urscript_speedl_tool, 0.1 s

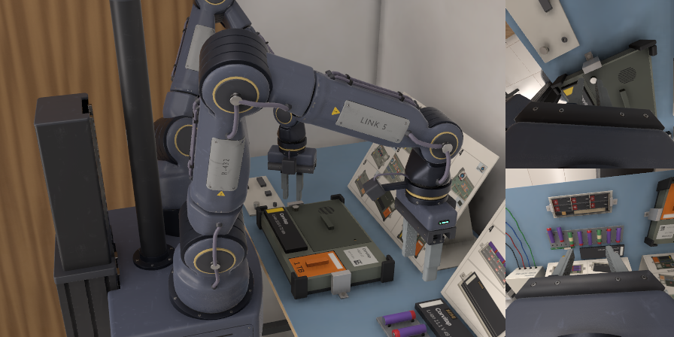R 254 602 849, 0 100 0, -25 0 97, 60. L 76 758 1362, 0 100 0, 97 0 -26, 22. Base. Camera 845, -1 45 89, 100 3 0

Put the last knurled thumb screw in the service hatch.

speedl(in_tool([0.000, 0.000, 0.000, 0.00, 0.00, 0.00]), a=5) # right
rq_move(116) # right
speedl(in_tool([0.054, -0.079, -0.027, 0.00, 0.01, -1.59]), a=5) # left
rq_move(195) # left
set_base([0.000, 0.000, 0.00])
